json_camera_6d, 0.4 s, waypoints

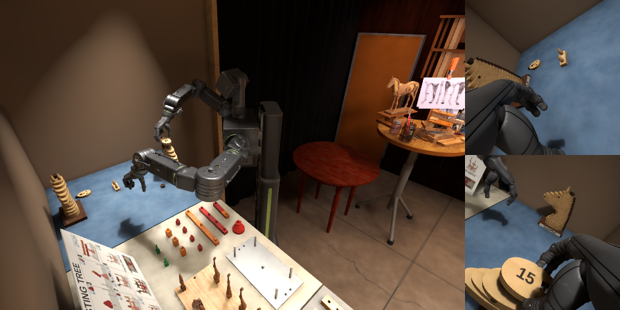R -356 -82 1261, 15 94 31, -79 30 -54, 38, tips 13 14 104, 20 65 105, 5 63 105, -9 36 47, -19 35 43. L -410 142 1034, 2 86 51, 93 18 -33, 53, tips 12 -7 105, 20 -72 105, 5 -72 105, -8 -33 55, -18 -33 50. Base. Camera 789, -2 -86 -51
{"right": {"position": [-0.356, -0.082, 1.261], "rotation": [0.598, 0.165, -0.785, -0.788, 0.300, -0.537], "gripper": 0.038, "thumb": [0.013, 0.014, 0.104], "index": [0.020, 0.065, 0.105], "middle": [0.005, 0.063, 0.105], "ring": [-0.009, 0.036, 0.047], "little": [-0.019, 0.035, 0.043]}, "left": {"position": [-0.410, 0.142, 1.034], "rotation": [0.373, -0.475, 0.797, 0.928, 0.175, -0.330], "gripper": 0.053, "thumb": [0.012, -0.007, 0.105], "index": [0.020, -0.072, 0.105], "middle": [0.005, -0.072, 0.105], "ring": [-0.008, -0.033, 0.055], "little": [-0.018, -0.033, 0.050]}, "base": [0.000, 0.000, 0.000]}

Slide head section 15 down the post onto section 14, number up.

{"right": {"position": [-0.356, -0.066, 1.269], "rotation": [0.598, 0.165, -0.784, -0.788, 0.301, -0.537], "gripper": 0.023, "thumb": [0.015, 0.037, 0.098], "index": [0.019, 0.051, 0.102], "middle": [0.005, 0.052, 0.102], "ring": [-0.009, 0.036, 0.047], "little": [-0.019, 0.035, 0.042]}, "left": {"position": [-0.410, 0.142, 1.034], "rotation": [0.373, -0.475, 0.797, 0.928, 0.175, -0.330], "gripper": 0.053, "thumb": [0.012, -0.006, 0.105], "index": [0.020, -0.072, 0.105], "middle": [0.005, -0.072, 0.105], "ring": [-0.008, -0.034, 0.056], "little": [-0.018, -0.033, 0.049]}, "base": [0.000, 0.000, 0.000]}
